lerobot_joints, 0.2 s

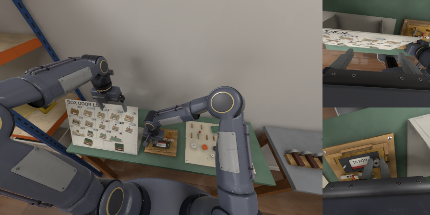R joints -24 60 26 97 -49 53 -92, 373 101 913, 0 0 -100, 13 99 0, 16. L joints 1 6 0 96 -21 78 3, 404 300 1152, 0 0 -100, 0 -100 0, 110. Torso joints 576. Base. Camera 51 13 1589, 66 10 -74, 14 -99 0
{"right_j1.pos": -24.1, "right_j2.pos": 60.4, "right_j3.pos": 25.6, "right_j4.pos": 96.7, "right_j5.pos": -49.4, "right_j6.pos": 52.6, "right_j7.pos": -92.4, "right_grip.pos": 14, "left_j1.pos": 1.1, "left_j2.pos": 6.4, "left_j3.pos": 0.0, "left_j4.pos": 96.4, "left_j5.pos": -20.5, "left_j6.pos": 77.7, "left_j7.pos": 3.5, "left_grip.pos": 100, "t1.pos": 576.4, "forward.pos": 0.0, "left.pos": 0.0, "turn_left.pos": 0.0}

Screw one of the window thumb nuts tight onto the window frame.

{"right_j1.pos": -28.2, "right_j2.pos": 58.8, "right_j3.pos": 19.7, "right_j4.pos": 96.7, "right_j5.pos": -43.7, "right_j6.pos": 49.6, "right_j7.pos": -67.6, "right_grip.pos": 0, "left_j1.pos": 1.1, "left_j2.pos": 6.4, "left_j3.pos": 0.0, "left_j4.pos": 96.4, "left_j5.pos": -20.5, "left_j6.pos": 77.7, "left_j7.pos": 3.5, "left_grip.pos": 100, "t1.pos": 576.4, "forward.pos": 0.0, "left.pos": 0.0, "turn_left.pos": 0.0}
